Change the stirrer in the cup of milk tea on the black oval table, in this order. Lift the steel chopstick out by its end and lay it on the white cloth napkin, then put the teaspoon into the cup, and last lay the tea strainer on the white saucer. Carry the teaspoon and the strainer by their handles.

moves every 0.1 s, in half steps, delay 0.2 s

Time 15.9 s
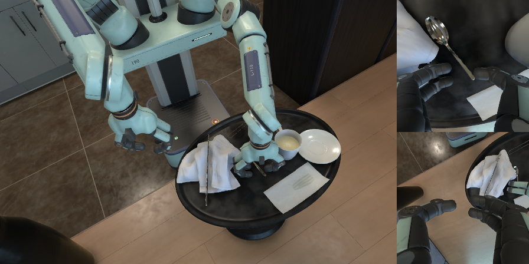C551 R444641351500600509600500501025t500475659i515523660m485523660e401544417 L521703359500600500600500503042t500533658i515468660m485468660e516607444

L500500500
Li500500501m500500501
hold
hold
hold
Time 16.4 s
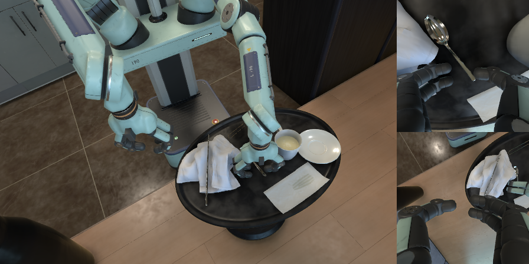C551 R444641351500600509600500501025t500475659i515523660m485523660e401544417 L521704359500600500600500503042t500533658i515468660m485468660e516607444

hold
Lt500498500i500501500m500501500
Lt500495500i500505500m500505500
Lt500495500
Lt500496500i500505500m500505500
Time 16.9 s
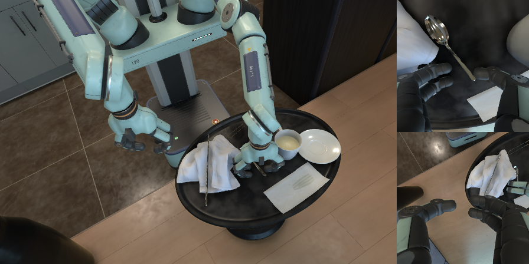C551 R444641351500600509600500501025t500475659i515523660m485523660e401544417 L521704359500600500600500503041t500532658i515469660m485469660e516607444

Lt500497500i500505500m500505500
Li500505500m500505500
Lt500498500i500505500m500505500
L500502500t500497500i500505500m500505500
Lt500497500i500505500m500505500
